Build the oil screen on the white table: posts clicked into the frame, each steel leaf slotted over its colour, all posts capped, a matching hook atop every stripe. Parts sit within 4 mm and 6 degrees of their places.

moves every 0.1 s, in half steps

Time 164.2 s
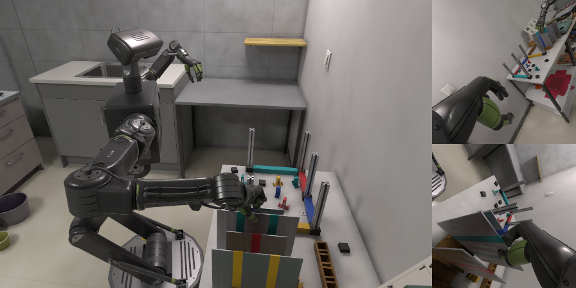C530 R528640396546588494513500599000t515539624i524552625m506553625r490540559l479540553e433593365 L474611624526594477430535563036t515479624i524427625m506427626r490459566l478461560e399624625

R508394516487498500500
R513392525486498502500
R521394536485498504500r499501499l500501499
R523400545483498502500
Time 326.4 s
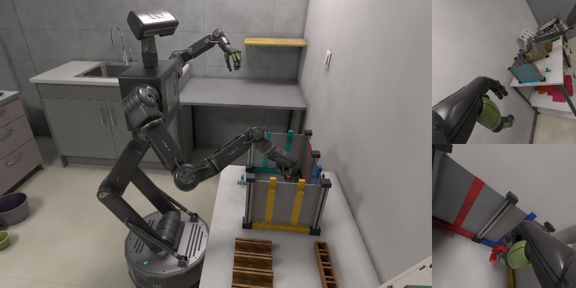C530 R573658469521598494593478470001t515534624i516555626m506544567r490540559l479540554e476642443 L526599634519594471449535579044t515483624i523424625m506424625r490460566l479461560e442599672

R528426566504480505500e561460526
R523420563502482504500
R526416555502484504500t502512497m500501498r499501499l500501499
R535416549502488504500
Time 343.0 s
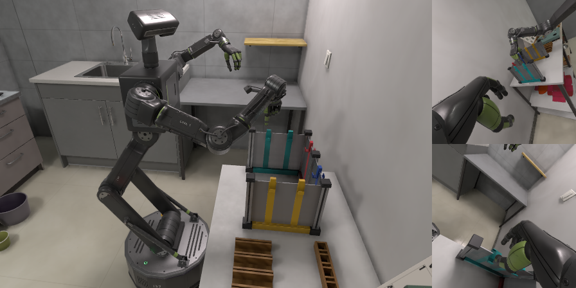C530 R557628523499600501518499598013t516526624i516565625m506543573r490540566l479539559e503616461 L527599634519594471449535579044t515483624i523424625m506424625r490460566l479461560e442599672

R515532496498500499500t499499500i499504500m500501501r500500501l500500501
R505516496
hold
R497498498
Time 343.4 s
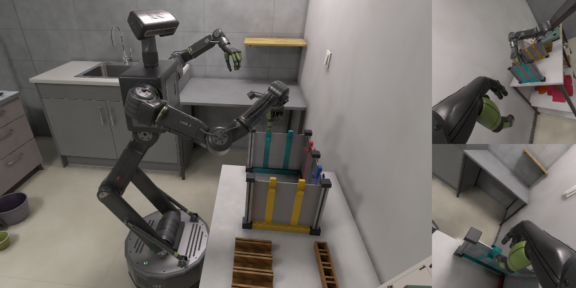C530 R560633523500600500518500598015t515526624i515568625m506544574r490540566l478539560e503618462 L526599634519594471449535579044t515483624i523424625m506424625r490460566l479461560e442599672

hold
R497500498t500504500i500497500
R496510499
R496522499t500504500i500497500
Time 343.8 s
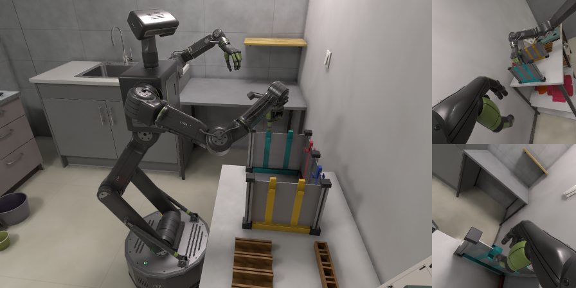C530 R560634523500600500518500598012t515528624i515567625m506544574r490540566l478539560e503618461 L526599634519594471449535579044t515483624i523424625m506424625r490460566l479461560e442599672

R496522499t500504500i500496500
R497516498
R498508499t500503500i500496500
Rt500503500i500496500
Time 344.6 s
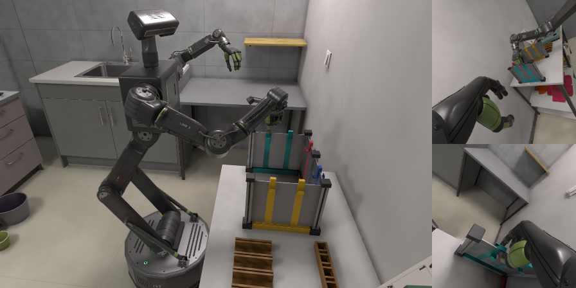C530 R560638523500600500518500598002t515534624i516559625m506544574r490540566l478539560e502621461 L526599634519594471449535579044t515483624i523424625m506424625r490460566l479461560e442599672

Rt500502499i500497499r500500499l500500499
Rt500506498i500494498m500500498r500500498l501500498
Rt501510496i501490496m500500497r500500497l501500497
R497498498500498500500r500500497
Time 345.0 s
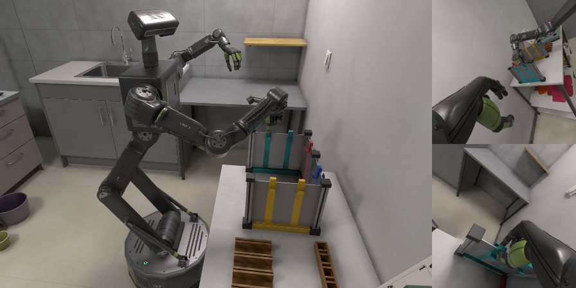C530 R560638523500600500518500598001t515535624i516558625m506544572r490540565l479539558e502621461 L527599634519594471449535579044t515483624i523424625m506424625r490460566l479461560e442599672

R497498498500494500500t501511497i502490497m500500497r500500497l501500497
R498496499500492500500m500500497r500500497
R498496499500492500500m500500497r500500497l501500498
R498498499500494500500i501489496m500500497r500500497l500500498
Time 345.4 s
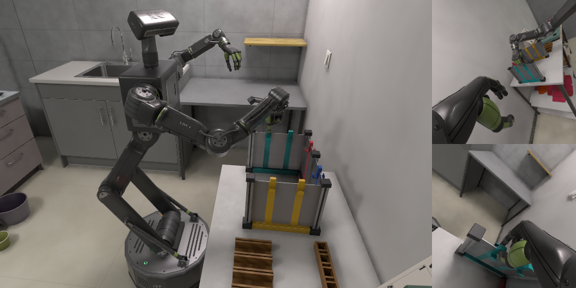C530 R560638523499600500513500599000t515536624i516558625m506544569r490540561l479539555e502620462 L527599634519594471449535579044t515483624i523424625m506424625r490460566l479461560e442599672

hold
Rm500500497r500501497l500500498
hold
Rt501508497i501492497
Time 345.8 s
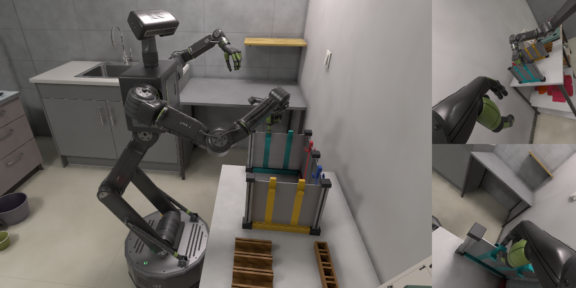C530 R560638523500600500512500599000t515536624i516558625m506544566r490541558l479539553e502620462 L526599634519594471449535579044t515483624i523424625m506424625r490460566l479461560e442599672

Rt500503499i500497499m500500501r500500501
Rt500499500i500501500l500500501
Rt500497500i500503500r500499501
Rt500495500i499505500
Rt500483500i499518500m500500502r500500502l500500503
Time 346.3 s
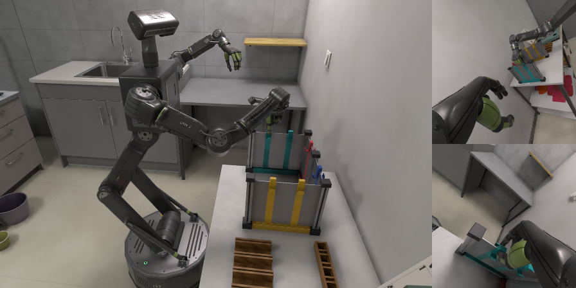C530 R560638523500600500512500599005t515533624i516560625m506545567r491540559l479539554e502620462 L527599634519594471449535579044t515483624i523424625m506424625r490460566l479461560e442599672

Rt500478500i499523500m500501503r500500502l500500504
Rt500482500i500518500m500500502r499501505
Rm500499505r500500504l500500503
Rr500501503
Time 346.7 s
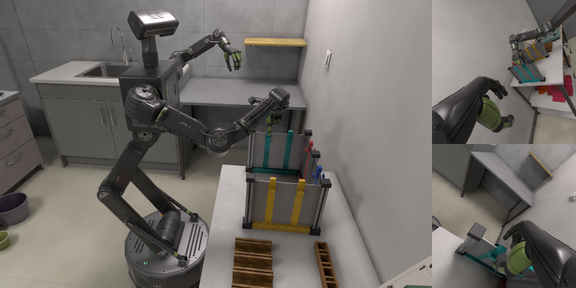C530 R560638523500600500512500599036t515512624i515582625m506544570r490540563l478539558e502620462 L526599634519594471449535579044t515483624i523424625m506424625r490460566l479461560e442599672

Rm500499504r500500502
Rr500500502l501500501
hold
R497496498
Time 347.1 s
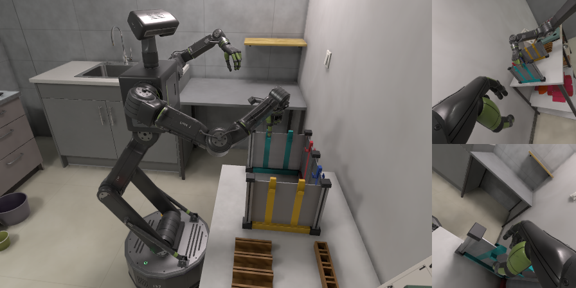C530 R560638523500600500512500599037t515511624i515582625m506543574r490540566l479539559e502620462 L526599634519594471449535579044t515483624i523424625m506424625r490460566l479461560e442599672

R497494498
R498482499
R497466498
R491448498
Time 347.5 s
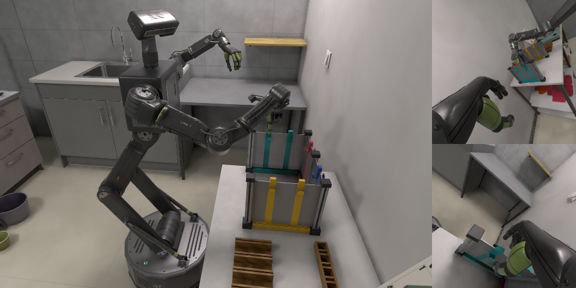C530 R560634523500600500512500599037t515511624i515582625m506543574r490540566l479539559e503618462 L527599634519594471449535579044t515483624i523424625m506424625r490460566l479461560e442599672

R480436500
R462430504
R445428506
R435430506e500478483
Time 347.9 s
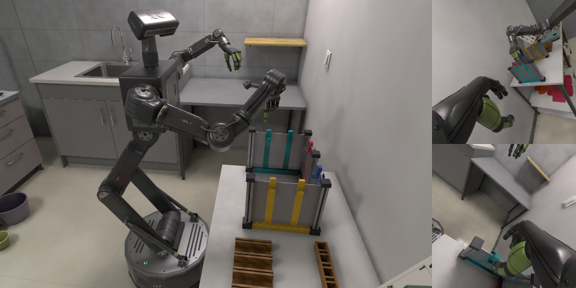C530 R553620524500600500512500599037t515511624i515582625m506543574r490540566l479539559e504613461 L527599634519594471449535579044t515483624i523424625m506424625r490460566l479461560e442599672

R432434506500500500500e501478486
R441444505
R451458505
R465476503
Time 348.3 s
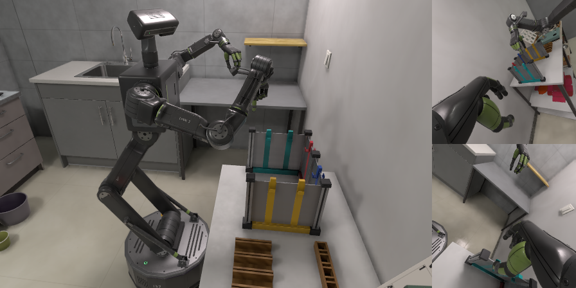C530 R540609525500600499512501599037t515511624i515582625m506543574r490540566l479539559e504610458 L526599634519594471449535579044t515483624i523424625m506424625r490460566l479461560e442599672

R476494502
R486502499
hold
R497498498
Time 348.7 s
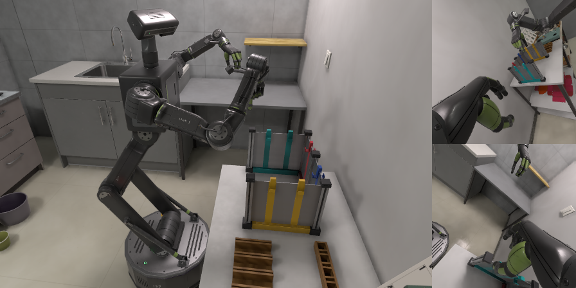C530 R537608526500600499512501599037t515511624i515582625m506543574r490540566l479539559e504610458 L527599634519594471449535579044t515483624i523424625m506424625r490460566l479461560e442599672

hold
hold
hold
hold
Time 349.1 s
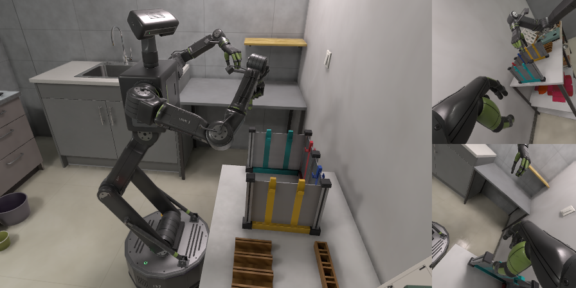C530 R537608526500600499512501599037t515511624i515582625m506543574r490540566l479539559e504610458 L527599634519594471449535579044t515483624i523424625m506424625r490460566l479461560e442599672

hold
hold
hold
hold
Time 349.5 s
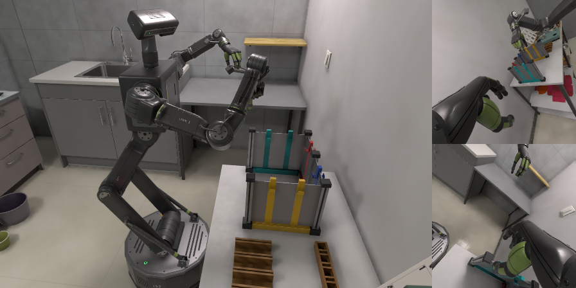C530 R537608526500600499512501599037t515511624i515582625m506543574r490540566l479539559e504610458 L526599634519594471449535579044t515483624i523424625m506424625r490460566l479461560e442599672

done
